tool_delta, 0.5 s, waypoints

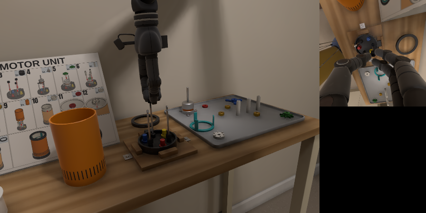R -30 156 557, 1 100 0, -17 0 98, 4, tips 0 -15 176, 15 14 178, -15 8 177. Base. Camera 307, -2 32 95, 100 7 0

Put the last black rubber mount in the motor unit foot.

R500500508500500500496t500503499i500495498m500500502 B500500500
